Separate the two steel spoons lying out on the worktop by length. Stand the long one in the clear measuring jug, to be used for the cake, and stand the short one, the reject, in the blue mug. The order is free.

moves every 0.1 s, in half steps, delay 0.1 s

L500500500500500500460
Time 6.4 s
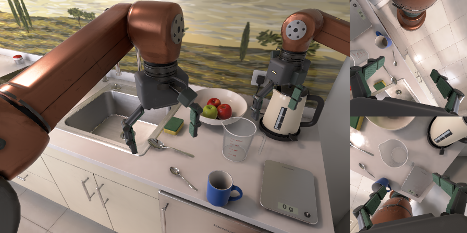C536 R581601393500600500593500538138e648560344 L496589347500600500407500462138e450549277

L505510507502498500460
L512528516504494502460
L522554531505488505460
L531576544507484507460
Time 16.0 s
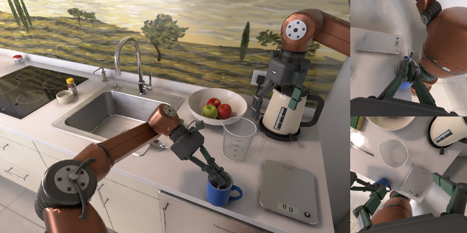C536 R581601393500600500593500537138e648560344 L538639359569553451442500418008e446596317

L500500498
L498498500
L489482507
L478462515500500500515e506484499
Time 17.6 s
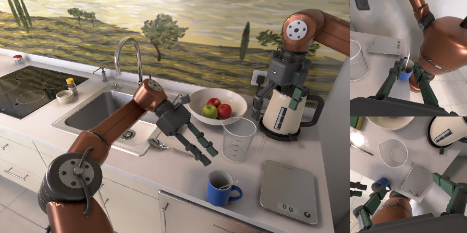C536 R582601392500600500593500538138e648560344 L526621368568555452443500418034e450590317

R556490441e562538488 L480514550518494533500
R553490444 L475518555519494539500
R542494457 L473520557521492539500
R524496473 L470520559521492539500
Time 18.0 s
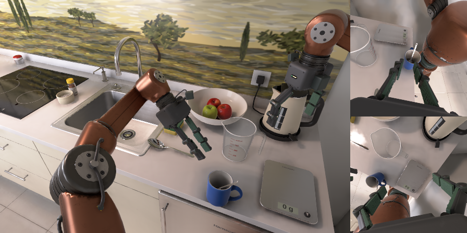C536 R591599383499600501593500537138e659567342 L522624377558571460446497416034e456587319

R510498487 L472522559523492539500
L470522559523492541500
L473522557523492541500e554472507
L473524557521492541500e558476507
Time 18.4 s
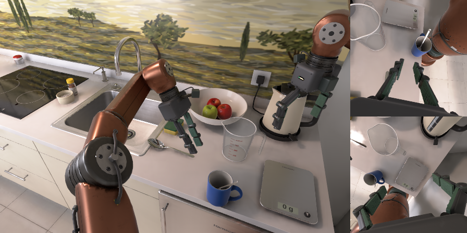C536 R593599381500600500593500537138e662568340 L517629388538589474452496413034e467582321

L473526557521492541500
L473528557523492541500
L473530555523492539500
L473532553523492539500
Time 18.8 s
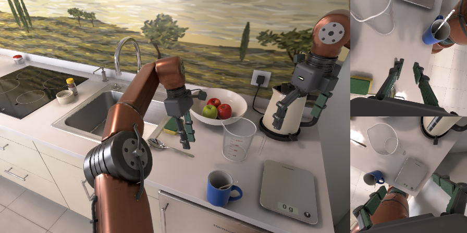C536 R593599381500600500593500537138e662568340 L512634398516598487457496410034e476579323

L473536551521492539500
L476540547521492541500
L478544546521492541500
L481546538523494539500e532494502
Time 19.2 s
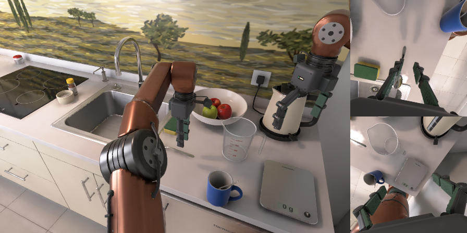C536 R593599381500600500593500537138e661568340 L507640407493600499462497407034e484579324

L484548530522494535500
L489550521515496524500
L494548513508498513500
L497534506
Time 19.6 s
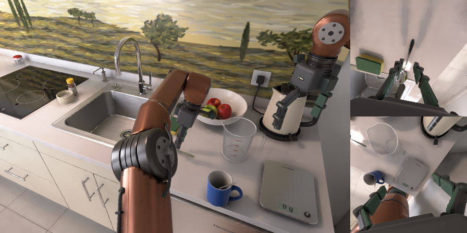C536 R593599381500600500593500538138e661568340 L505648411477597508465500406034e488579325

L498518502502500502500
hold
hold
hold
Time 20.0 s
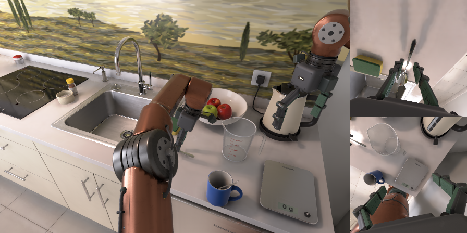C536 R593599381500600500593500538138e661568340 L505651412475597509465500406034e488580325

L498514500500500500493
L498528500
L498540500
L498540500
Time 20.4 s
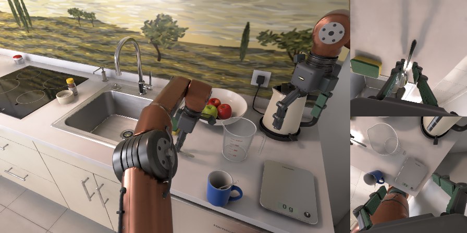C536 R593599381500600500593500538138e661568340 L505654412475597509465500406027e488581326

L498530500
L500518500
L500508500
L500504498
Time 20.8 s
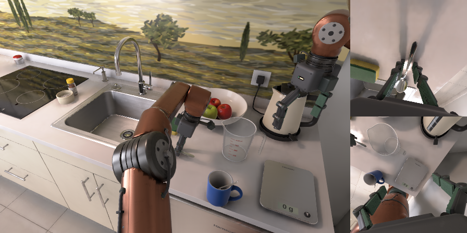C536 R593599381500600500593500537138e661568340 L505659412475597509465500406027e487583326

hold
L500502498500500500473
hold
hold
hold
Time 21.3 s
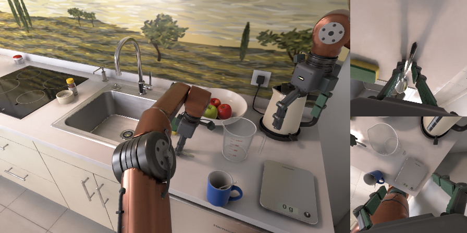C536 R593599381500600500593500537138e661568340 L505660412475597509465500406013e487583327

hold
L498498500
hold
hold
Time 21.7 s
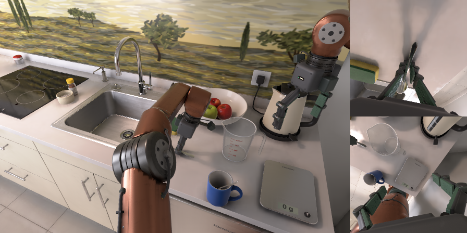C536 R593599381500600500593500537138e661568340 L505660412475597509465500406008e487583327

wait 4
L500498498
hold
hold
hold
L502480498
L506460499500498498500
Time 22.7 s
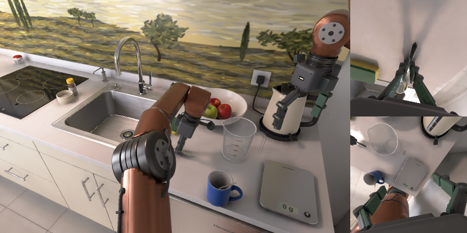C536 R593599381500600500593500538138e661568340 L505659412475597509465500406008e487583326

L518434504503494490500
L531418510504488480500
L544404516507482473500
L556400517508478467500
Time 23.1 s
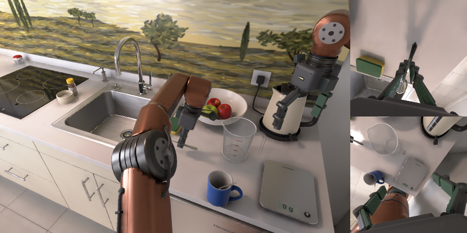C536 R593599381500600500593500537138e661568340 L508648413482598510470504405008e487581326

L564400516511476463500
L568406517511476463500
L567412514511476463500e508490497
L567416514509476463500e507490493
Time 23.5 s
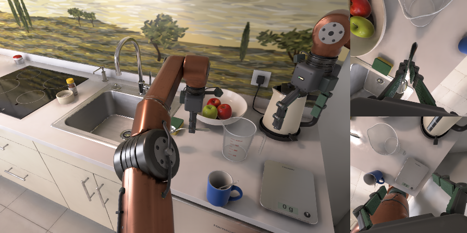C536 R593599381500600500593500537138e661568340 L519631416502599514486514402008e488580325

L567420512509474461500
L565424510511474461500
L561430510511474461500
L559432510511476461500
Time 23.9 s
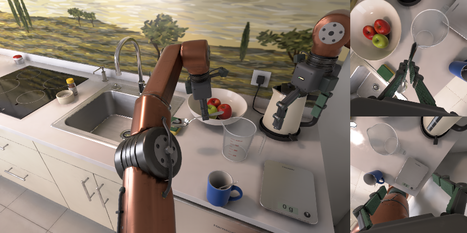C536 R593599381500600500593500538138e662568340 L532616418523595523508522403008e488577324

L558434507511476461500
L556436505511476463500
L552440503511476463500
L550444500511476461500
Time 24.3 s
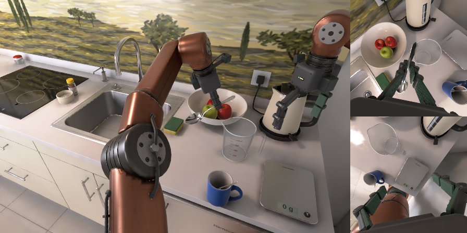C536 R593599381500600500593500538138e662568340 L542605420539586533527524407008e482572320

L549448498509476461500
L547450496509476461500e454474468
L545454494509476461500
L543458493511476463500
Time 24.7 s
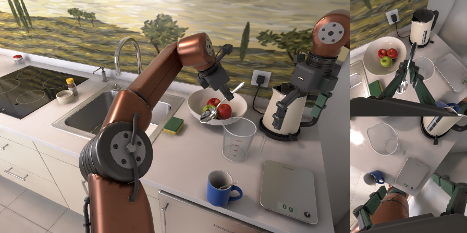C536 R593599381500600500593500538138e662568340 L550598420551574543544521413008e476569317

L539462491511476463500
L538466489511476463500
L538470485511476461500
L538474485509476461500
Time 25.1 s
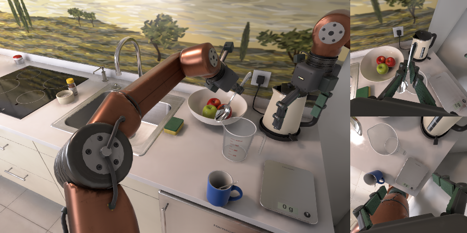C536 R593599381500600500593500538138e662568340 L557591418558559556560515422008e469565311

L536478482509476463500
L533484482508478467500
L528490483507482473500
L520492486507486479500
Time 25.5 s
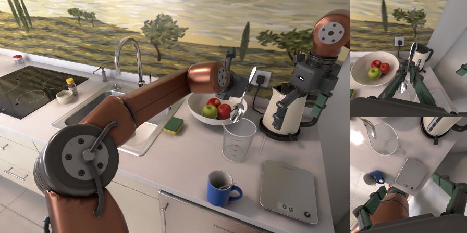C536 R593599381500600500593500538138e662568340 L563588416561542567573504432008e465562306

L511496491504492486500
hold
L500498498
hold
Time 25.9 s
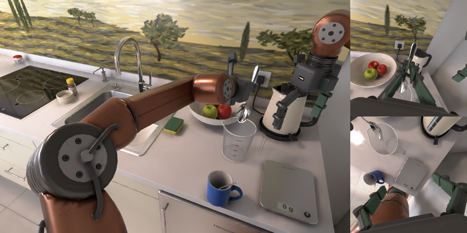C536 R593599381500600500593500537138e662568340 L565587414560536571576500435008e465559303

hold
L498520498
L497546496
L495580493
L493600493
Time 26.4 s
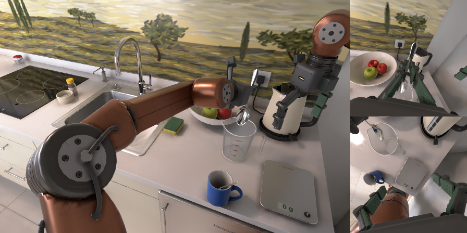C536 R593599381500600500593500538138e662568340 L565592414560536571576500435008e465560304

L493612493
L493612491
L495602491
L495592491
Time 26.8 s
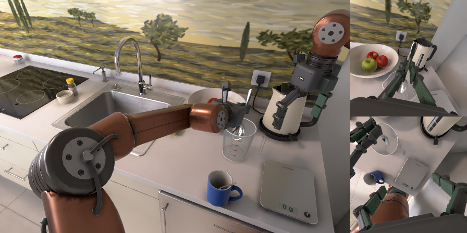C536 R593599381500600500593500538138e662568340 L564611413560536571576500435008e462565307

L495576493
L495564495
L497548496
L499536496
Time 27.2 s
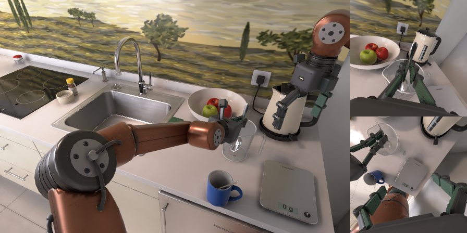C536 R593599381500600500593500537138e662568340 L563624412560536571576500435008e461569311

L498520498
hold
hold
hold
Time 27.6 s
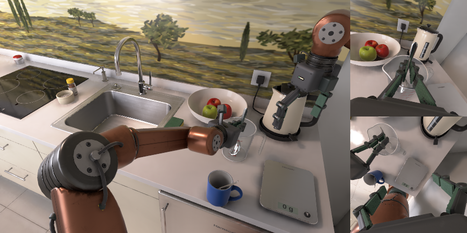C536 R593599381500600500593500538138e662568340 L563628412560536571576500435008e461571312

L500498498500500500519
hold
hold
hold
hold
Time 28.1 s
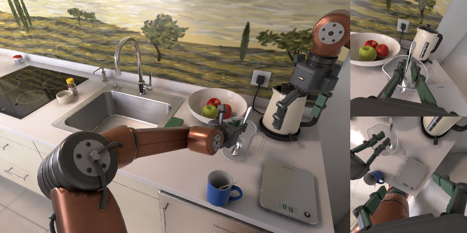C536 R593599381500600500593500538138e662568340 L563628412560536571576500435021e461571312

hold
L498498498
L491486491
L482472480
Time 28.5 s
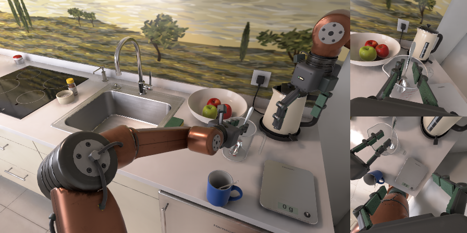C536 R593599381500600500593500538138e662568340 L563628412560536571576500435027e461571312

L468450464
L460434451500500500540
L455424444500500500540
L453422442500500500540
